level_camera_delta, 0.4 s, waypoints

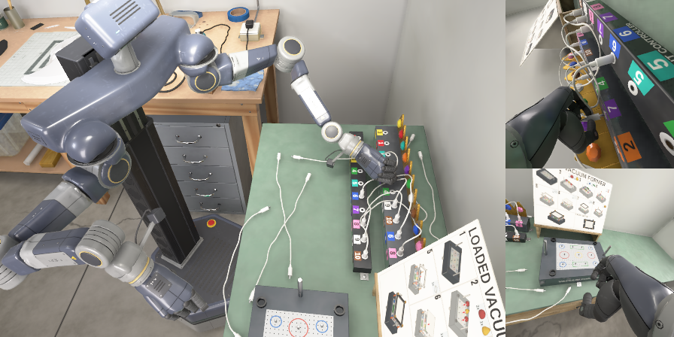R -213 773 333, 17 97 20, 76 0 -65, 17, tips 17 25 106, 17 69 108, 6 44 74, -10 40 66, -21 40 60. L 350 940 772, 91 42 3, -6 7 100, 2, tips 18 -33 107, 19 -55 108, 7 -45 63, -10 -43 56, -22 -42 51. Base. Camera 1032, -8 74 66, 99 11 0

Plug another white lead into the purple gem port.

R499500500500500500501t500500501i500500500m500500500l500500500 L500505500500500500498t500494497i502507497m500501500r500501501l500500500 B500500500
